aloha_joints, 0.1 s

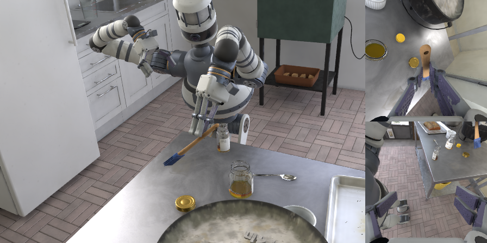R joints 151 64 105 134 133 64 3, 250 -70 189, 23 70 -68, 97 -22 10, 120. L joints 161 -2 -34 49 44 -62 -143, 638 308 215, 64 -7 -76, 68 -40 61, 15. Torso joints 389. Camera 1453 790 778, -73 -48 -49, -50 86 -9
[2.803, -0.035, -0.600, 0.857, 0.773, -1.079, -2.500, 0.13, 2.639, 1.119, 1.833, 2.343, 2.322, 1.116, 0.057, 1.00, 0.389]

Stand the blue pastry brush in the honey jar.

[2.823, 0.001, -0.624, 0.760, 0.656, -1.148, -2.707, 0.10, 2.640, 1.118, 1.833, 2.342, 2.322, 1.117, 0.057, 1.00, 0.388]
